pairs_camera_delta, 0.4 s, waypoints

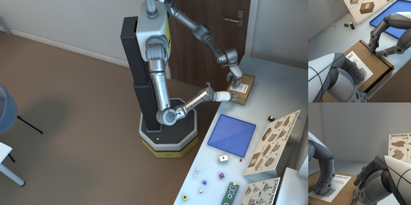R 545 -54 2107, 65 0 76, 76 5 -64, 7, tips 17 42 133, 25 65 136, 7 65 135, -11 67 131. L 551 -144 2169, -19 50 84, -77 -61 19, 29, tips 15 -28 134, 25 -73 135, 6 -73 135, -11 -74 131. Base. Camera 2587, -15 -59 -79

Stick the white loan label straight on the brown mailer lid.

R: position x=+2 y=+6 z=+6 rotation rx=-0.5 ry=-0.1 rz=+0.5 grip=+28 thumb thumb_x=-5 thumb_y=-29 thumb_z=+4 index index_x=+0 index_y=+1 index_z=+0 middle middle_x=+0 middle_y=+1 middle_z=+0 ring ring_x=+0 ring_y=+0 ring_z=+0 | L: position x=-4 y=+7 z=+3 rotation rx=+0.4 ry=-1.0 rz=+0.6 grip=+3 thumb thumb_x=+0 thumb_y=+0 thumb_z=+0 index index_x=+0 index_y=+0 index_z=+0 middle middle_x=+0 middle_y=-6 middle_z=+3 ring ring_x=-1 ring_y=-2 ring_z=+0 | base forward=+0 left=+0 turn_left=+0.0
